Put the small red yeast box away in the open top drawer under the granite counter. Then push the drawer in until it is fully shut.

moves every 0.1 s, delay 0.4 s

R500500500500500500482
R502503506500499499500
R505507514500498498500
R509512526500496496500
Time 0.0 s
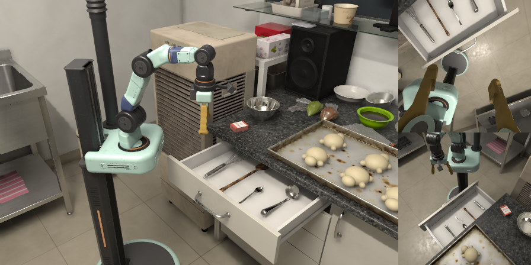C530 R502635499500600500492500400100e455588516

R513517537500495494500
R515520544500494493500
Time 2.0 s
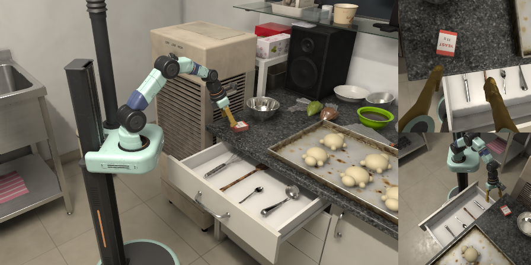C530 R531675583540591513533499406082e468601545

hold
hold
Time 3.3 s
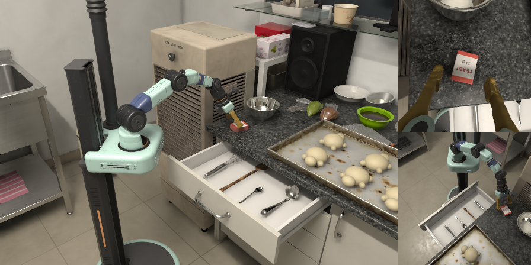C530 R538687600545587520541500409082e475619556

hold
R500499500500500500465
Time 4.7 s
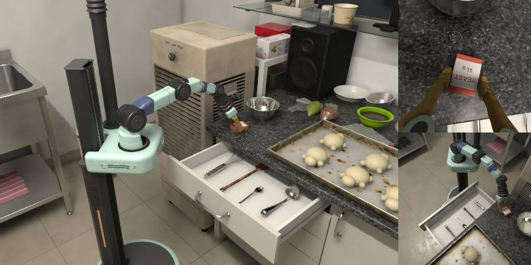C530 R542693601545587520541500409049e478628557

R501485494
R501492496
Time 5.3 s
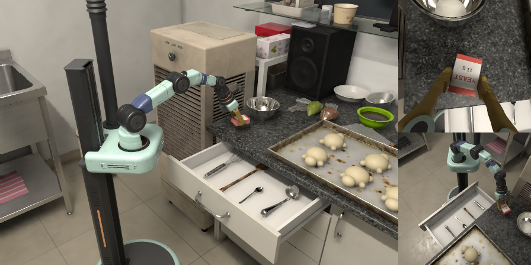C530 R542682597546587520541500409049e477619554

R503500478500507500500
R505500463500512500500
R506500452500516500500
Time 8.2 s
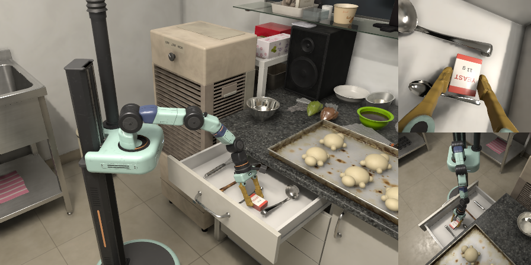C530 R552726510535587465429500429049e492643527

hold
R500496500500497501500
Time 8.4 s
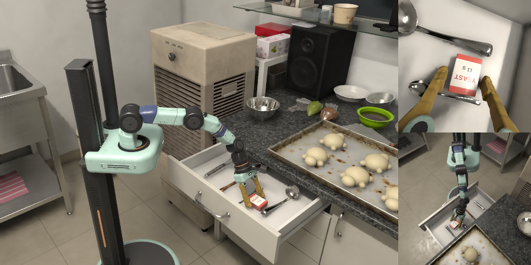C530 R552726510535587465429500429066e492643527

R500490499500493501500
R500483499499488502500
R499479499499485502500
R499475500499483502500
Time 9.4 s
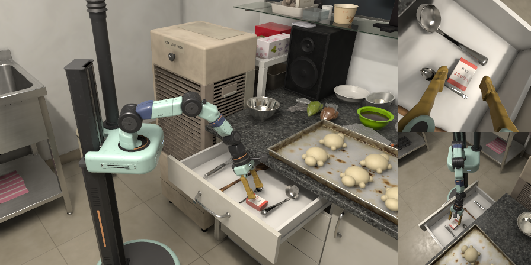C530 R551713510542587475455496411066e490627524

R473483489499481501460
R467489487500481501500
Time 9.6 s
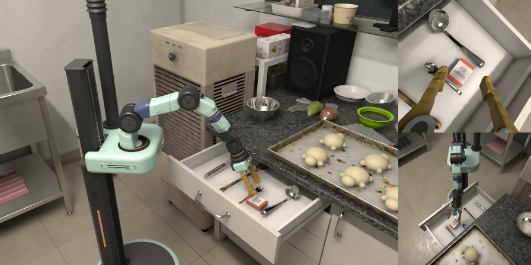C530 R550707509545587481468496405066e488621522

R462494486500482501460
R457499484501483500474
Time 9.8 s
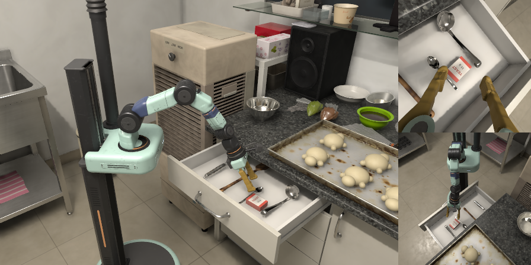C530 R546702508548587486481494402066e485614520

R453501481502484498500
R450503480504486496500
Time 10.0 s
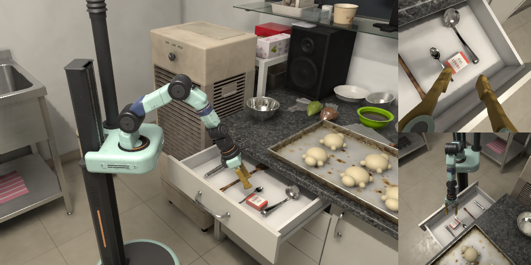C530 R540698506549587492495494400036e482608516

R449505480505489494500
R452513482507494493500
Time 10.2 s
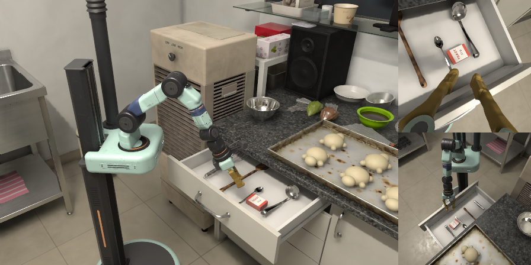C530 R532697503549587499508495400026e477604512

R458522484509498491500
R470532489510499488500
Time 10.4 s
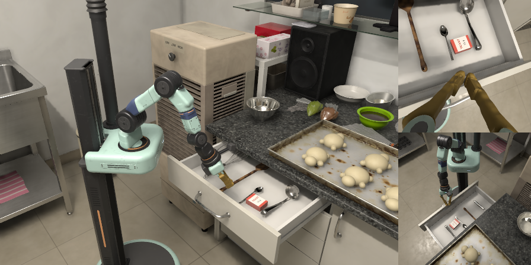C530 R522697499551586506519496402000e473601507

R481538493508498486500
R491537497504497485500
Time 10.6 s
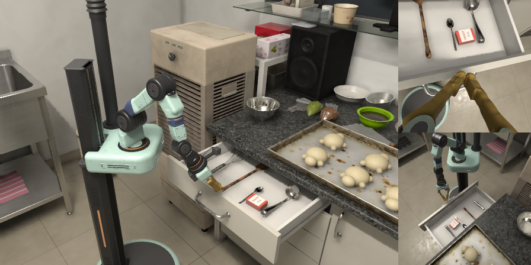C530 R512698495555582514526499403000e468601499

R498532500501496486500
R501523501499497489500
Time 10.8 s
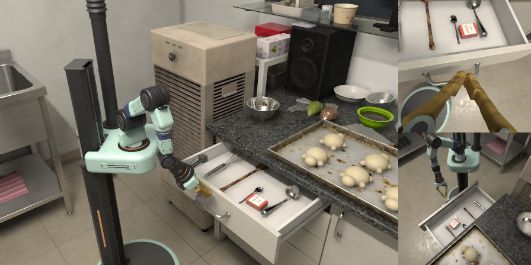C530 R504703492561577520527504404000e464605489

R501515501498498493500
R500507500
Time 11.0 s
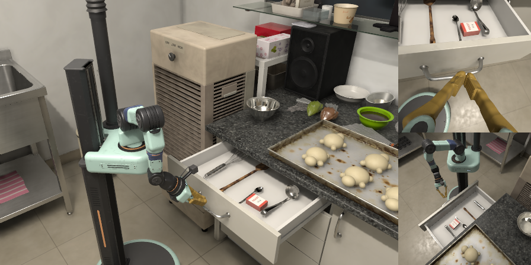C530 R501712491569568526530506405000e461617478

hold
R500500500500500500500
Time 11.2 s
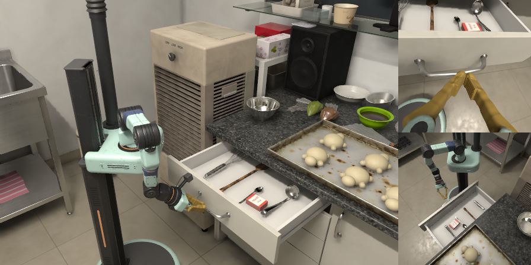C530 R501718491575560528533503406000e458629473

R500500500
hold
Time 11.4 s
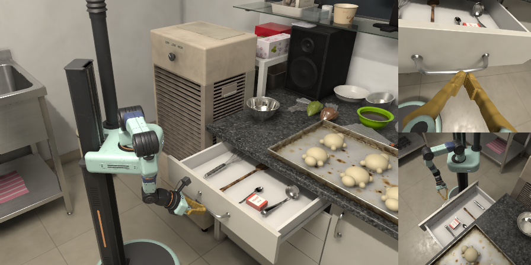C530 R501720491577557528534500406000e457635471

hold
R505500504
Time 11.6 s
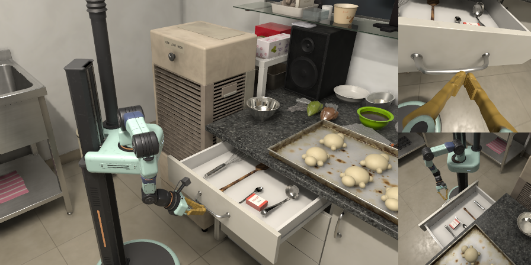C530 R501720491577557528534500406000e457636471

R511500509
R518500515501501499500
R524500520501501497500
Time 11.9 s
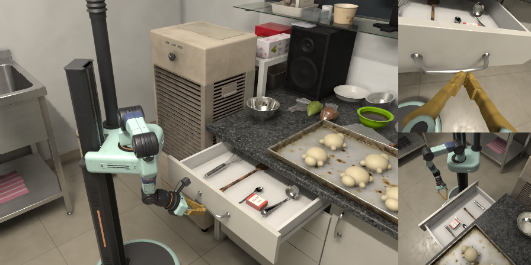C530 R501720491577557528534500406000e457636471

R533501528501501496500
R539501533501501496500
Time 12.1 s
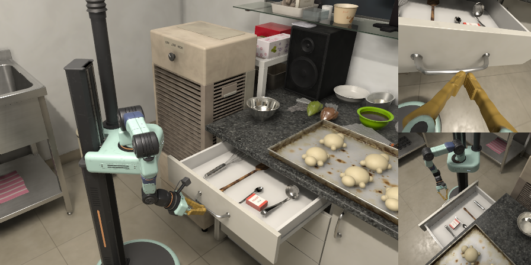C530 R501720492577557528534500406000e458636471

R542501535502502496500
R542501535502502495500
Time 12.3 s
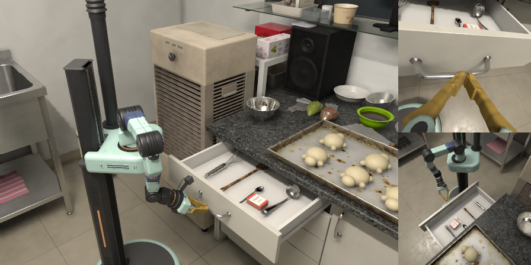C530 R504720494578557528534500406000e461636473

R542501535502502495500
R543501535502501495500
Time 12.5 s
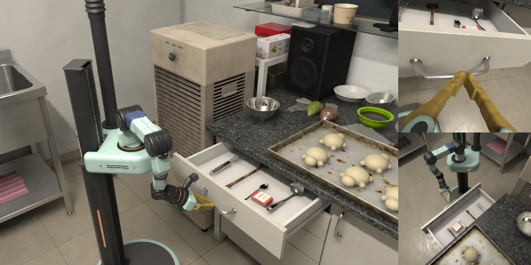C530 R511720500579554528533500406000e469638477

R543500535502501495500
R543500535502502495500
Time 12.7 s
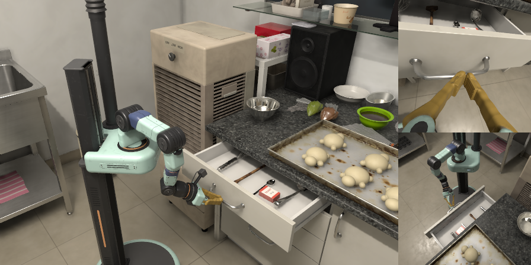C530 R519720507581552527532500405000e478640485

R543500535502502495500
R543500535501502495500
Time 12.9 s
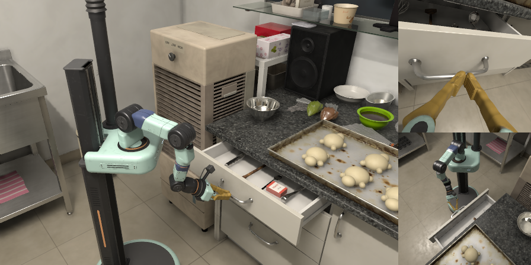C530 R528720514583549526530500405000e485641495

R542501534501501495500
R541501533502501496500
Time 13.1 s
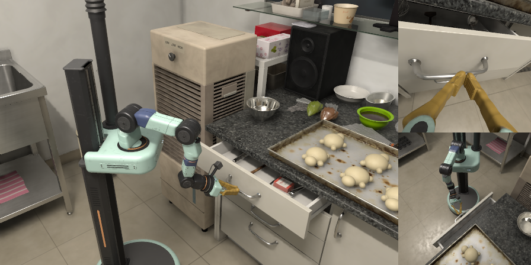C530 R537721522585545526530500405000e489643505

R535500528501501497500
R528500522501501498500
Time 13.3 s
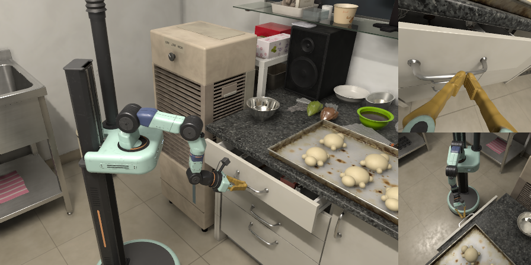C530 R545721529587542526528500404000e491645514

R519500515
R513500509
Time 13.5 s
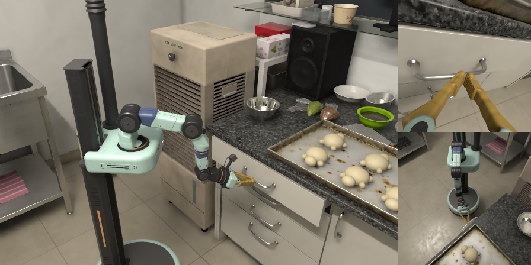C530 R554721536589538525527499404000e491648522

R509500506
R506500505
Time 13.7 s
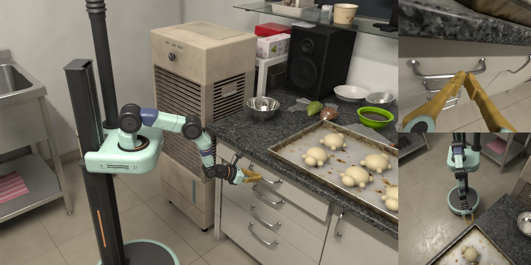C530 R562721543590535525526500404000e490652526

R506500504500500499500
hold
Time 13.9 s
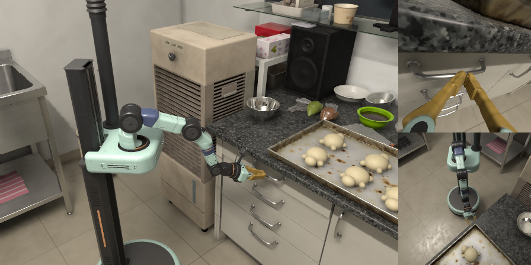C530 R566721546591535525526500403000e490655529

hold
hold
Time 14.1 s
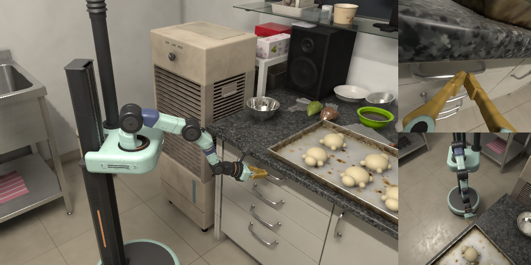C530 R567721547591535524526500403000e489656529

R498499497500500500540
R489498490500500500540
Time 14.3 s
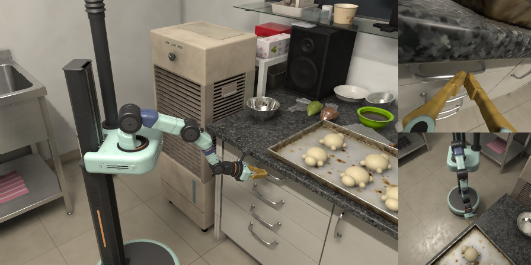C530 R567721547591535524526500403000e489657530

R476497479500500500540
R468495471500500500540
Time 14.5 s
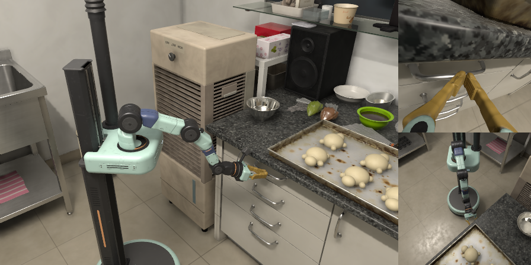C530 R567721547591534524526500403000e489657530

R471495474500500500540
R480497481500500499540
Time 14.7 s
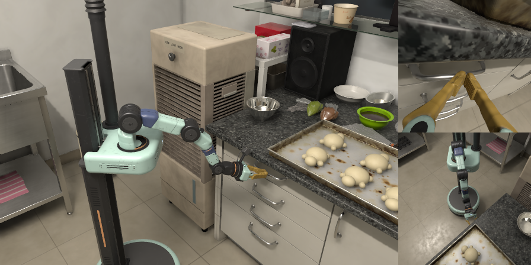C530 R567720547591534524526500403000e489656529

R490499490500500499540
R496500496500500500540
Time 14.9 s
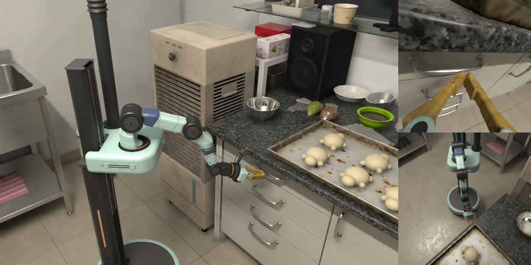C530 R563720544591535524526500403000e490652527

R500500500500500500520
R500500500
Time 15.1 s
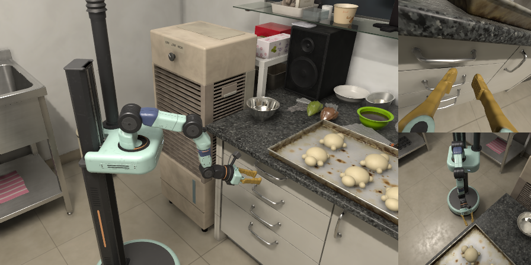C530 R556719538591535524526500403040e491649523

hold
hold
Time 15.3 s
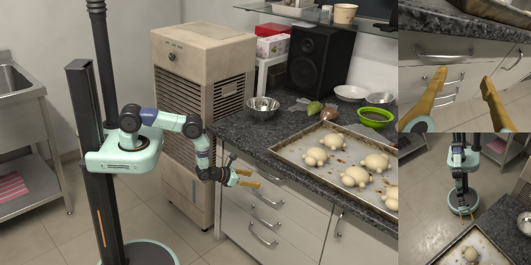C530 R554719536591534525526500403080e491648521

hold
hold
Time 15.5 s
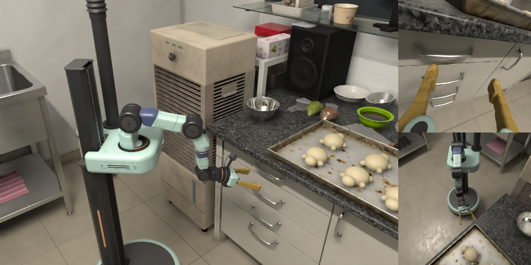C530 R553719535591534524526500403100e491648521

hold
hold
